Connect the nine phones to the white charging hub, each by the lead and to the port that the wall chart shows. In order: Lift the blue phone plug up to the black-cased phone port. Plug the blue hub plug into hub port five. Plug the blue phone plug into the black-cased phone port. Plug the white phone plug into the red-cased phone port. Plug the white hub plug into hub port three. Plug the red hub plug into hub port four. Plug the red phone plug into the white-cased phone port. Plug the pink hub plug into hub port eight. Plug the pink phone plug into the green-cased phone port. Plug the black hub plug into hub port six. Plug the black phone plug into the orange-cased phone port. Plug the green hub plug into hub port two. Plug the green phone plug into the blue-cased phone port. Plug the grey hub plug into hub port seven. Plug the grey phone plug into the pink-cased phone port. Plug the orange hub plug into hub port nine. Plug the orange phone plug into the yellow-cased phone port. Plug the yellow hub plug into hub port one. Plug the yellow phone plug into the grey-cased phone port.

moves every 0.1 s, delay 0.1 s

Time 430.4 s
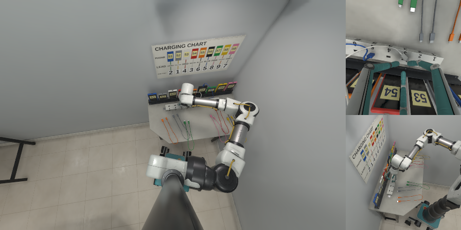C569 R519752378493598520402490516028t500480699i518510699m482510699e603667318

Rt500502500i498499500m502498500
Rt500508500i493496500m507496500
Rt500501500i498499500m502499500
Rt500507498i491495497m509495497
Rt500504500i497499500m503498500
Rt500503501i498499501m503498501
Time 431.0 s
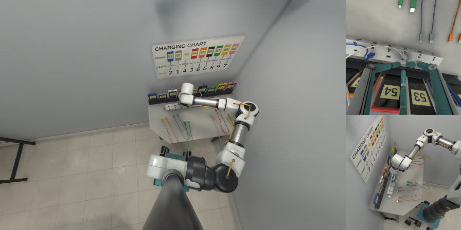C569 R519752378493598520402490516016t500485699i512507699m488507699e602667318

Rt500498501i503502501m498501501
Rt500506498i492495497m508496497
Rt500502500i498499500m501499500
Rt500503499i496498499m504498499
Rt500508497i490495496m511494496
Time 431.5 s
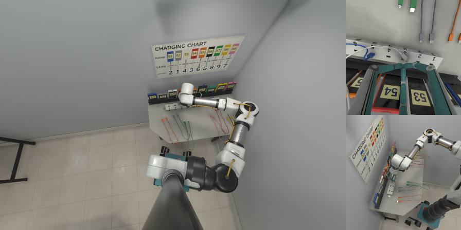C569 R519752378493598520402490516003t500491699i507504698m493504698e602667318

Rt500499501i502501501m498501501
hold
hold
R499498499500493499500t500496500i504502501m496502501
R499497498499485499500t500491500i507504500m492505500
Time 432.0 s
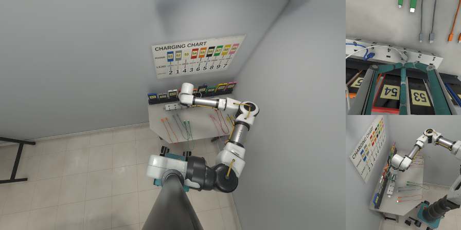C569 R519752378493598519402490514008t500489700i509505699m491505699e602667318

R500496498498476498500i507504500m493504500
R501496497498471498500t500496500
R501495497498467498500e504489499
R500495497499465499500e505489498
R500495497499466500500
